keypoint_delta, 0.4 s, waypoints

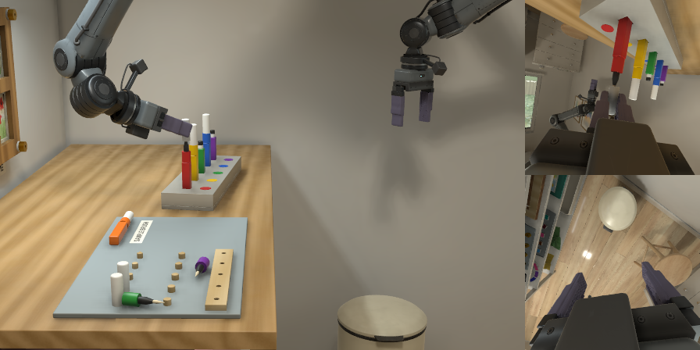R 367 297 1733, 0 100 0, 77 0 64, 94. L -166 272 1458, 73 40 55, -61 0 80, 16. Base. Camera 437, 0 25 97, 100 0 0

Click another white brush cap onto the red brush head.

L502526499509500488490500513 B500500500
